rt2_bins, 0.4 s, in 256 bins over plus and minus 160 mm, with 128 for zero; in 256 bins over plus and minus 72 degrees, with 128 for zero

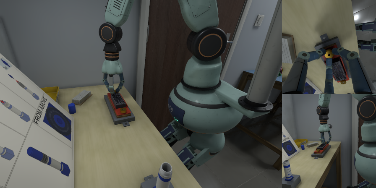R 311 -123 52, -1 1 -100, -71 70 1, 19, tips 0 -18 146, 17 8 146, -14 9 146. Base. Camera 360 469 337, -27 -85 -45, -96 27 7

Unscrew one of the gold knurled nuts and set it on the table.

0 127 128 130 128 128 131 247 128 128 128 128 128 128 128 128 128 128 128 128
